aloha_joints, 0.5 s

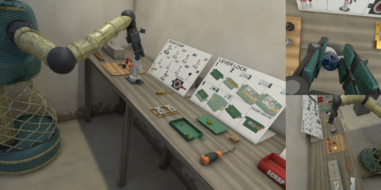R joints 116 91 86 111 80 92 41, 616 -654 1038, 39 -17 -91, -40 -92 0, 31. Torso joints 517. Camera -170 -1532 1348, 63 63 -45, 75 -65 13
[2.030, 1.586, 1.497, 1.935, 1.403, 1.612, 0.721, 0.27, 0.517]

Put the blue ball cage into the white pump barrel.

[2.026, 1.593, 1.489, 1.939, 1.398, 1.599, 0.721, 0.42, 0.517]
